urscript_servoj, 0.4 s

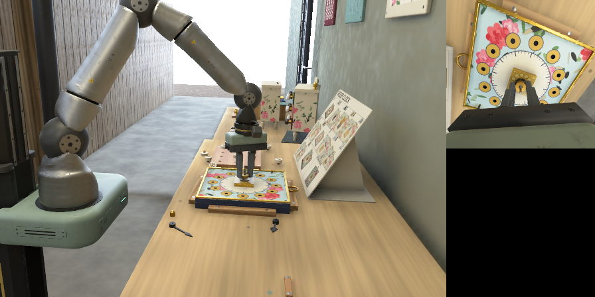R joints -39 27 -23 110 14 46 73, 489 166 63, 0 0 -100, -91 -42 0, 21. Torso joints 475. Base. Camera 519 -937 453, -8 96 -28, 100 9 3
servoj([-0.6796, 0.4684, -0.4013, 1.9137, 0.2450, 0.8025, 1.2784])
rq_move(206)
set_torso([0.475])
set_base([0.000, 0.000, 0.0000])

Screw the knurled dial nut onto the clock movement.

servoj([-0.8347, 0.5064, -0.5952, 1.9146, 0.3702, 0.8304, 2.0158])
rq_move(219)
